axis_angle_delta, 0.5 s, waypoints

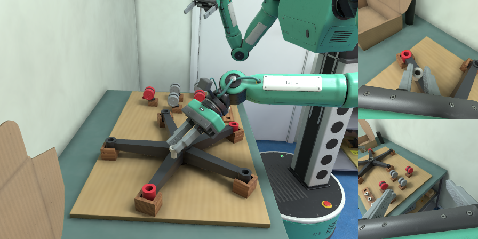R 487 -300 343, 75 49 -46, 57 -82 6, 110. L 756 477 148, 79 25 -56, 30 -95 0, 21. Base. Camera 883 1048 537, -20 -85 -48, -97 23 1

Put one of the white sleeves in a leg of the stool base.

right rotation: 0.75 -0.65 -0.09 0.1
left position: 2.9 3.4 -1.5; rotation: 0.14 -0.12 0.98 0.8; gripper: 0.0
base: 0.0 0.0 0.0
